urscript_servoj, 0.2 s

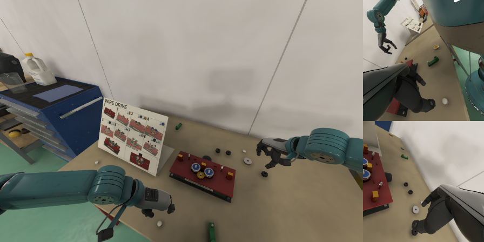R joints 18 87 -28 129 50 -55 51, 409 -369 165, 0 0 -100, 100 0 0, 27, tips 15 18 124, 15 76 125, 7 43 74. L joints 71 42 -96 129 61 -47 2, 293 43 97, 1 0 -100, -5 100 0, 27, tips 16 -18 124, 15 -76 125, 7 -44 74. Torso joints 381. Base. Camera 131 -9 600, 79 -9 -61, -11 -99 0
servoj([0.3206, 1.5199, -0.4882, 2.2447, 0.8806, -0.9567, 0.8985]) # right
rq_move(183) # right
set_thumb([0.015, 0.018, 0.124]) # right
set_index([0.015, 0.076, 0.125]) # right
set_middle([0.007, 0.043, 0.074]) # right
servoj([1.2472, 0.7389, -1.6791, 2.2456, 1.0724, -0.8272, 0.0421]) # left
rq_move(183) # left
set_thumb([0.016, -0.018, 0.124]) # left
set_index([0.015, -0.076, 0.125]) # left
set_middle([0.007, -0.044, 0.074]) # left
set_torso([0.381])
set_base([0.000, 0.000, 0.0000])

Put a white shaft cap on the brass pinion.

servoj([0.3203, 1.5168, -0.4891, 2.2430, 0.8782, -0.9583, 0.8973]) # right
rq_move(182) # right
set_thumb([0.015, 0.017, 0.124]) # right
servoj([1.1963, 0.7611, -1.7279, 2.2012, 1.0699, -0.7624, -0.0674]) # left
rq_move(184) # left
set_index([0.015, -0.075, 0.125]) # left
